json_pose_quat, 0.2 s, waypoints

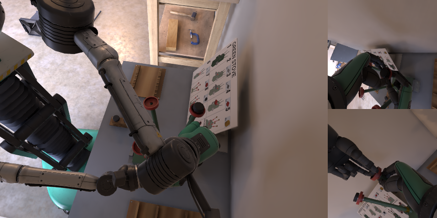R 602 161 346, 12 99 5, 97 -11 -20, 0, tips 17 50 121, 24 54 126, 6 45 120, -10 43 56, -22 42 51. L 615 141 397, -19 7 -98, -37 -93 1, 31, tips 14 -24 125, 24 -70 126, 6 -69 125, -10 -40 66, -21 -39 60. Base. Camera 633 -29 883, -26 42 -87, 84 55 2
{"right": {"position": [0.602, 0.161, 0.346], "rotation": [0.532, -0.559, -0.404, -0.492], "gripper": 0.000, "thumb": [0.017, 0.050, 0.121], "index": [0.024, 0.054, 0.126], "middle": [0.006, 0.045, 0.120], "ring": [-0.010, 0.043, 0.056], "little": [-0.022, 0.042, 0.051]}, "left": {"position": [0.615, 0.141, 0.397], "rotation": [0.016, -0.977, 0.188, 0.100], "gripper": 0.031, "thumb": [0.014, -0.024, 0.125], "index": [0.024, -0.070, 0.126], "middle": [0.006, -0.069, 0.125], "ring": [-0.010, -0.040, 0.066], "little": [-0.021, -0.039, 0.060]}, "base": [0.000, 0.000, 0.000]}

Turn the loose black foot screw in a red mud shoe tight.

{"right": {"position": [0.603, 0.148, 0.344], "rotation": [0.528, -0.562, -0.400, -0.496], "thumb": [0.021, 0.081, 0.101], "index": [0.019, 0.032, 0.115], "middle": [0.005, 0.036, 0.115]}, "left": {"position": [0.614, 0.138, 0.397], "rotation": [0.017, -0.977, 0.188, 0.100], "gripper": 0.030, "thumb": [0.015, -0.024, 0.125], "index": [0.023, -0.069, 0.126], "middle": [0.006, -0.070, 0.126]}}
